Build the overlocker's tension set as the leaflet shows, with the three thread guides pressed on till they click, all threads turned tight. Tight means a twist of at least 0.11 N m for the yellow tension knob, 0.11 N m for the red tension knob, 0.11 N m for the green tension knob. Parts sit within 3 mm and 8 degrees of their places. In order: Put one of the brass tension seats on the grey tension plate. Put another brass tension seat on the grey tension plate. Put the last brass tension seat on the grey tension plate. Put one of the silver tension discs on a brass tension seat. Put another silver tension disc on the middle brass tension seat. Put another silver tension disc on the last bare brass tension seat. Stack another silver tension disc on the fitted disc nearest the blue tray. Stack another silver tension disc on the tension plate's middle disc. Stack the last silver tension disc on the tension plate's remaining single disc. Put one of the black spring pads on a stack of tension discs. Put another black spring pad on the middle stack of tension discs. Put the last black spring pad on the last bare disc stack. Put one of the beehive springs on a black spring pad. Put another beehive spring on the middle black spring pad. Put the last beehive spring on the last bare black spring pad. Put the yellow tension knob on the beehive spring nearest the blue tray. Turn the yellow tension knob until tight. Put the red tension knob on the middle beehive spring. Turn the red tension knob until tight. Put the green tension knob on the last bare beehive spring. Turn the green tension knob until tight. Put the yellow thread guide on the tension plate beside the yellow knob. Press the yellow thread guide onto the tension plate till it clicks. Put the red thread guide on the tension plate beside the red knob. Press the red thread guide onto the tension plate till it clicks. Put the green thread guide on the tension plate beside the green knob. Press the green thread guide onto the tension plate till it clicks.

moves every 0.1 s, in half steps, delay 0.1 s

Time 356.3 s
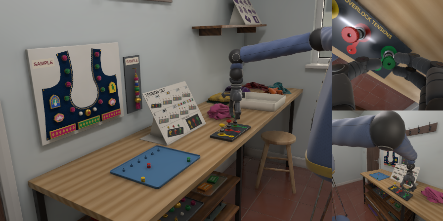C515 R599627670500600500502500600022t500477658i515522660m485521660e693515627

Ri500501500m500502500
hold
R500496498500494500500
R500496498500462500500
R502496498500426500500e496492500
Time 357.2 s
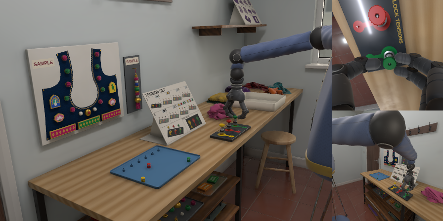C515 R599627670500600500434500575027t500475658i515523660m485524660e694514627

R502496500500408500500e492490503
R502496500500408500500
R500494500500406500500
R500496500500406500500e490490505
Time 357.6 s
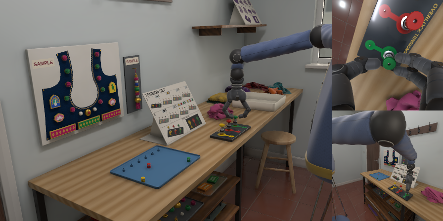C515 R599627670500600500402500522027t500475658i515523660m485524660e694512627

R500496500500406500500
R500496498500406500500
R498496498500408500500
R498496500500408500500e488490503
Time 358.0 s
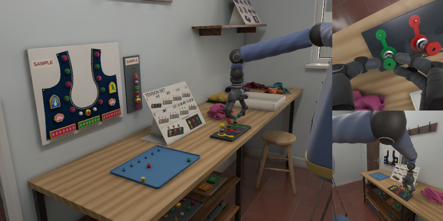C515 R599627671500600500417500445027t500475658i515523660m485524660e693510627

R498496498502406500500
R498496498502406500500
R498496498500406500500
R498496498500406500500e490488503
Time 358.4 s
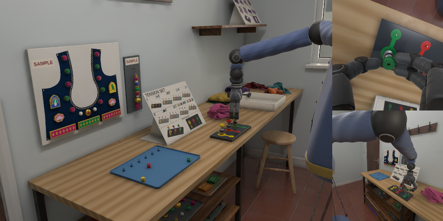C515 R599627671500600500473500404027t500475658i515523660m485524660e692508627

R498496498500406500500
R498496496500406500500
R498498494500404500500
R498496496500402500500e488486501
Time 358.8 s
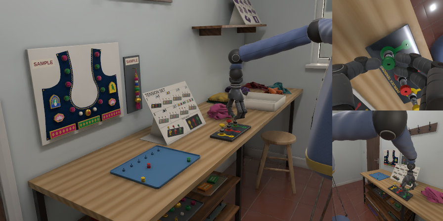C515 R598627671500600500535500406027t500475658i515523660m485524660e690505627

R498496496500402500500
R498494496500404500500
R498494496500404502500
R500496494500402502500e490490501
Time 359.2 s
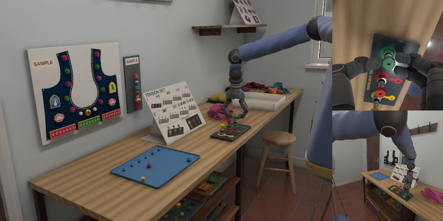C515 R598627670500600500593500464027t500475658i515523660m485524660e689502627

R500496494500402500500
R500496496502402500500
R502498496502402500500e494488500
R502496496500404500500
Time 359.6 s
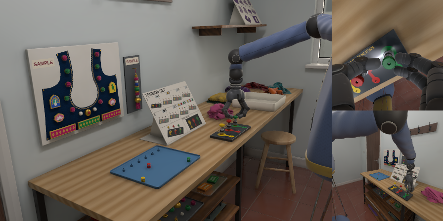C515 R598628670500600500593500537027t500475658i515523660m485524660e688499627

R500494494500418500500
R500494496500456500500
R502496496500488500500
hold
